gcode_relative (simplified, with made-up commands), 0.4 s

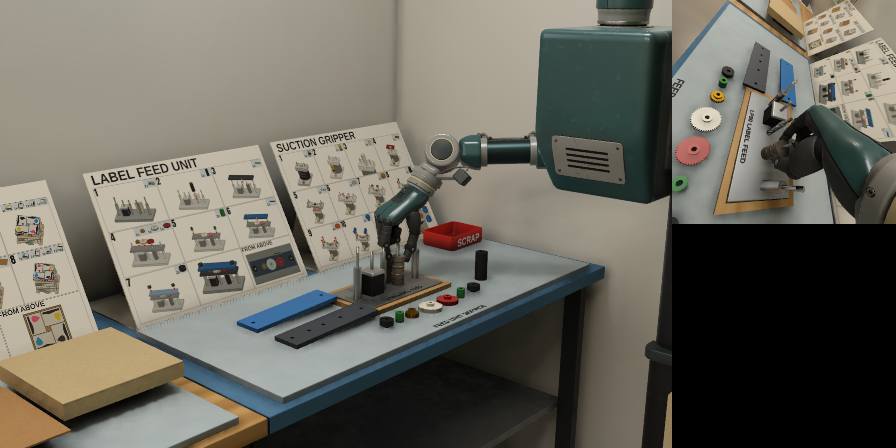R 544 -122 80, 1 0 -100, 35 94 1, 10, tips 15 29 124, 16 63 125, 6 44 68, -10 40 60, -21 40 54. Base. Camera -529 1175 597, 67 -70 -26, -72 -69 0

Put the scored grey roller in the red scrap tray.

G91 G1 X-0.2 Y0.4 Z27.0 A0.0 B0.0 C0.0 S0.0
M100 (ring) -0.8 1.7 -1.5
M100 (little) -0.1 1.0 -0.5
